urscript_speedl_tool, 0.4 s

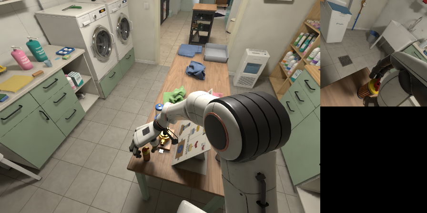R -76 737 381, 0 100 0, -97 0 -24, 54, tips 21 28 176, 33 103 178, 9 103 178, -14 59 84, -31 57 76. Camera 817, 0 71 70, 100 0 0

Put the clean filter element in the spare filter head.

speedl(in_tool([0.000, 0.000, -0.011, 0.00, 0.00, 0.03]), a=5)
rq_move(148)
set_thumb([0.000, 0.000, 0.000])
set_index([0.000, 0.000, 0.000])
set_middle([0.000, 0.000, 0.000])
set_ring([0.000, -0.002, 0.013])
set_little([0.000, -0.002, 0.008])
